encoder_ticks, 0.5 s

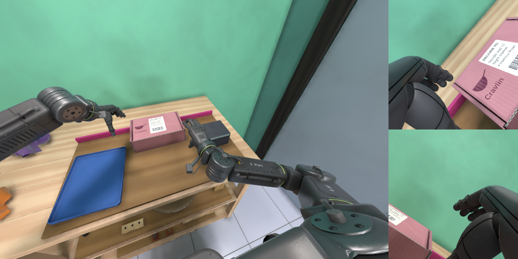R joints 30 50 -53 138 -25 -66 78, 505 -132 150, 76 14 -64, 64 0 76, 81, tips 13 -11 103, 17 89 104, 3 90 105, -11 90 102, -24 88 86. L joints 90 43 -83 96 68 -58 39, 618 121 186, 10 -12 -99, -93 34 -13, 81, tips 13 10 103, 17 -89 104, 3 -89 105, -11 -90 102, -23 -85 87. Torso joints 648. Base. Camera 132 -28 525, 70 -25 -67, -33 -94 0
2389,2619,1440,3616,1765,1295,2937,81,13,-11,103,17,89,104,3,90,105,-11,90,102,-24,88,86,3073,2537,1105,3137,2822,1388,2493,81,13,10,103,17,-89,104,3,-89,105,-11,-90,102,-23,-85,87,648,0,0,2048

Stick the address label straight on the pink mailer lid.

done
